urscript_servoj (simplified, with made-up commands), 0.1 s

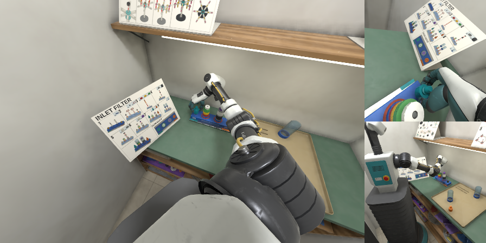R joints 28 47 66 76 -88 -71, 461 -496 74, 0 -1 -100, 56 83 -1, 27, tips 14 27 124, 25 69 126, 6 68 125, -10 41 61, -21 40 55. Torso joints 392. Base. Head -38 50. Camera 59 -52 669, 49 -39 -78, -62 -79 1
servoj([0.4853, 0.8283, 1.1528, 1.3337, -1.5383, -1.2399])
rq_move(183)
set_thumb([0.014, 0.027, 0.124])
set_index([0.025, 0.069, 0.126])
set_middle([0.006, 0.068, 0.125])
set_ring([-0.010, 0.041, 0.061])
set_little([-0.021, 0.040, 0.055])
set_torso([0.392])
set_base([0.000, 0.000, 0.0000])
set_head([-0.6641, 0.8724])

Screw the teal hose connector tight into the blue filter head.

servoj([0.2297, 0.9276, 1.4291, 1.3160, -1.2061, -0.7289])
rq_move(222)
set_thumb([0.016, 0.038, 0.122])
set_index([0.023, 0.059, 0.124])
set_middle([0.006, 0.063, 0.124])
set_ring([-0.010, 0.041, 0.059])
set_little([-0.021, 0.041, 0.054])
set_base([0.000, 0.000, 0.0001])
